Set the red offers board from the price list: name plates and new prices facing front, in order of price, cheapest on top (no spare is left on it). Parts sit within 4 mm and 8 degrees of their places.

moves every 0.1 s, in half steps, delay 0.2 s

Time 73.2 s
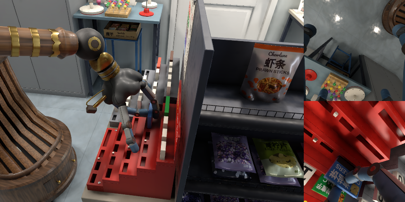C539 R500632390553585499509495599196t500358658i488501659m500640660r468499685e374543343 L450568613500600500472500404196t500610679i610500679m500390679r390500679e445508510

R498506501494500500500
R499506503492500501500
R499504503492500501500
R499502503494500500500
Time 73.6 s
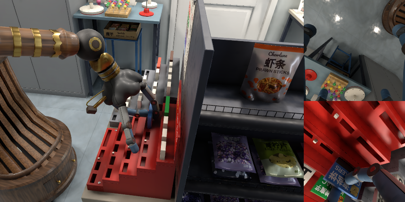C539 R500633390552585496509500600196t500358658i486501657m500640660r467499685e376543344 L450568613500600500472500404196t500610679i610500679m500390679r390500679e445508510

hold
hold
hold
R499496503
R497492503
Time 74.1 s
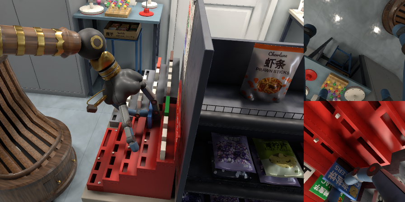C539 R500633390553585493509502600196t500358658i486500657m500640660r467499685e376542344 L450568613500600500472500404196t500610679i610500679m500390679r390500679e445508510

R494490502
R494492502
R496494501
hold
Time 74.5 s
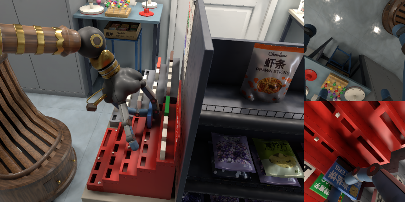C539 R500632391552585494509502600196t500358658i486501657m500640660r467499685e376542344 L450568613500600500472500404196t500610679i610500679m500390679r390500679e445508510

hold
hold
R496500499
R496502499
R496502499
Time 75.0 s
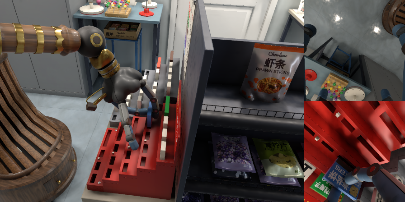C539 R500632391552585494509502600196t500358658i486501657m500640660r467499685e376542344 L450568613500600500472500404196t500610679i610500679m500390679r390500679e445508510

hold
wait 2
R498500501
R498504501
R498504501
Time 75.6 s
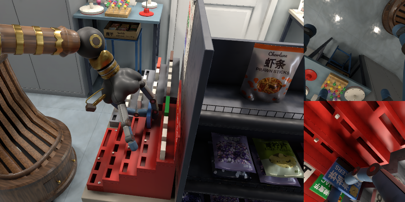C539 R500632390552585493509502600196t500358658i486501657m500640660r467499685e376542344 L450568613500600500472500404196t500610679i610500679m500390679r390500679e445508510

R498504501
hold
hold
hold
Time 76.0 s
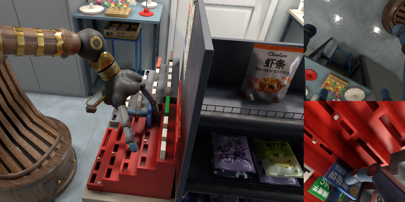C539 R500634390552585493509502600196t500358658i486501657m500640660r467499685e376543344 L450568613500600500472500404196t500610679i610500679m500390679r390500679e445508510

Ri503500504r496500500
Ri504500504
Ri505500505r496500500
Ri501500501r496500500
Rr496501500
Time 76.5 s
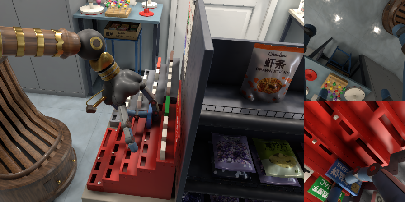C539 R500634390552585493509502600196t500358658i489501660m500640660r465499685e376543344 L450568613500600500472500404196t500610679i610500679m500390679r390500679e445508510

Rr496501500
Rr496501499
Rr496500499
Rr496500499
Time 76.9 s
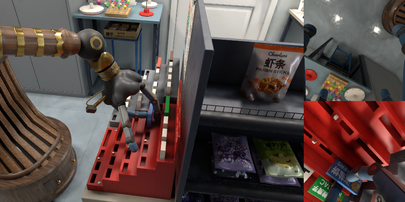C539 R500634390552585493509502600196t500358658i490501661m500640660r460500685e376543344 L450568613500600500472500404196t500610679i610500679m500390679r390500679e445508510

Rr496500499
Rr496500499
Rr496500499
Rr496500499
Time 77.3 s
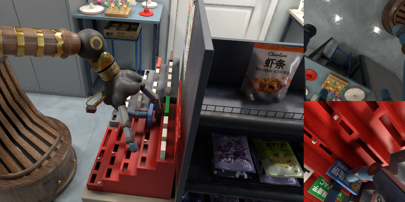C539 R500634390552585493509502600196t500358658i490501661m500640660r455500683e376543344 L450568613500600500472500404196t500610679i610500679m500390679r390500679e445508510

R498494501501500496500r497500499
R498490501500500494500r496500499
R498488501501500491500r496500499
R500488500503500490500r500500499
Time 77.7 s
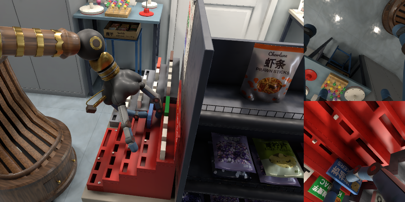C539 R500633390553584494509502600196t500358658i490501661m500640660r452500682e376543344 L450568613500600500472500404196t500610679i610500679m500390679r390500679e445508510

R500490500501500491500r503500498
R498490501501500491500r505500498
R498492501
Ri500499499
